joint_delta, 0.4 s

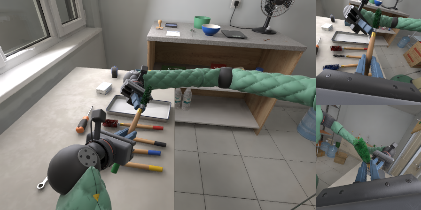R joints 69 43 -65 84 -14 76 59, 814 -122 237, -39 92 8, 75 27 61, 11. L joints 70 33 -62 92 -57 62 -54, 821 -36 199, -16 -90 -41, -98 18 0, 16. Torso joints 492. Camera 680 308 577, 14 -79 -59, -98 -20 4

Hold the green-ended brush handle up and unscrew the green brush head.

R611410483408247788215489 L502499499500499503501484
